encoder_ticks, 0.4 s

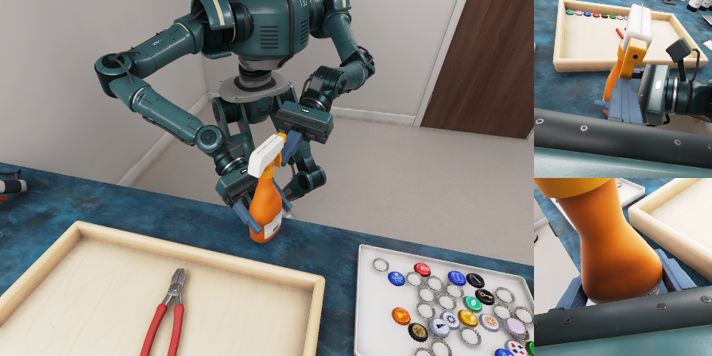R joints 67 69 -86 98 -152 19 56, 607 -337 180, 86 21 -46, 25 -97 2, 80. L joints 68 -16 -59 56 -125 42 -4, 564 -288 281, 39 -80 -45, -90 -44 1, 0. Torso joints 314. Camera 973 -559 643, -66 38 -64, 50 87 0
2811,2833,1070,3167,317,2267,2686,80,2819,1866,1372,2685,625,2525,1999,0,314

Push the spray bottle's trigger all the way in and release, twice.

2765,2827,1120,3175,307,2291,2658,70,2845,1810,1382,2579,659,2496,1945,0,314
